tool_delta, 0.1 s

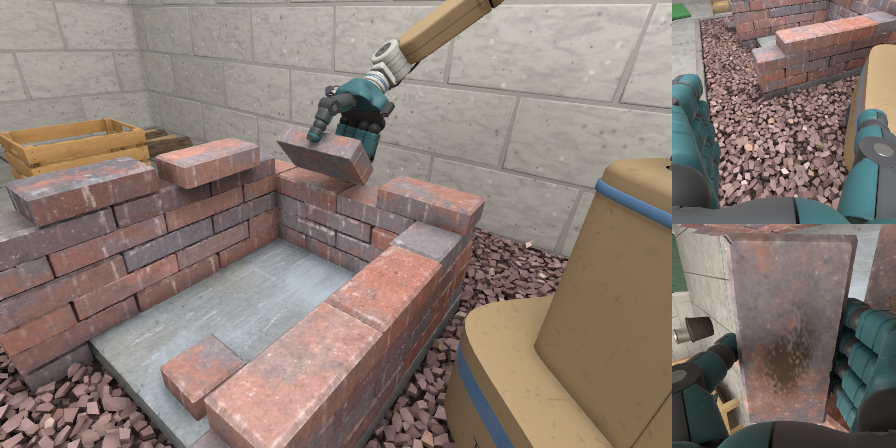R -9 221 757, -53 64 -56, 38 77 51, 93, tips 0 -57 180, 43 62 183, 14 62 183, -14 62 183, -43 62 183. L 166 228 -172, -49 35 80, 85 0 52, 156, tips 0 97 180, 43 -93 183, 14 -93 183, -14 -93 183, -43 -93 183. Camera 581, 2 47 88, 100 -4 0

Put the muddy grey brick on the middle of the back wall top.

R501531460500499499485t500518498i500486500m500487500r500487500l500487500 L500500500
